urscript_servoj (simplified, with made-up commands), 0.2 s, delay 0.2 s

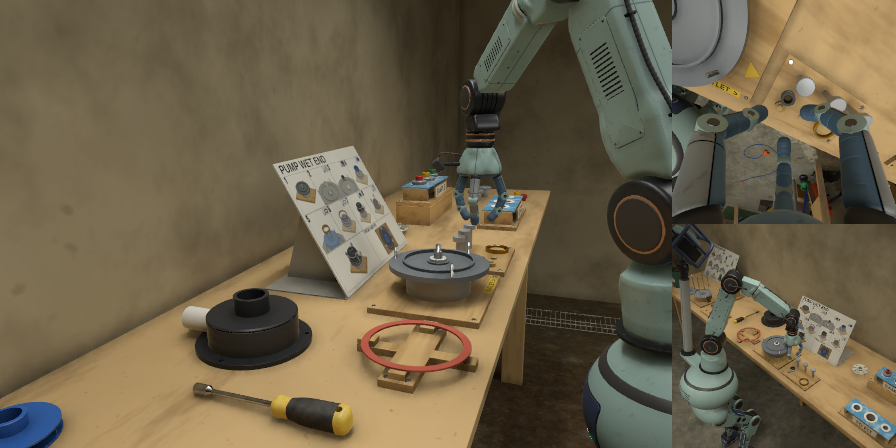R joints 48 9 112 10 53 36, 274 -306 126, 1 1 -100, 0 -100 -1, 43, tips 0 -29 146, 26 15 147, -26 15 146. Torso joints 226. Base. Camera 89 796 372, 42 -88 -23, -91 -42 -4
servoj([0.8439, 0.1573, 1.9576, 0.1771, 0.9196, 0.6307])
rq_move(177)
set_thumb([0.000, -0.029, 0.146])
set_index([0.026, 0.015, 0.147])
set_middle([-0.026, 0.015, 0.146])
set_torso([0.226])
set_base([0.000, 0.000, 0.0000])

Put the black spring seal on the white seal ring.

servoj([0.8603, 0.2159, 1.9635, 0.1787, 0.8505, 0.5431])
set_thumb([0.000, -0.030, 0.147])
set_middle([-0.026, 0.015, 0.147])
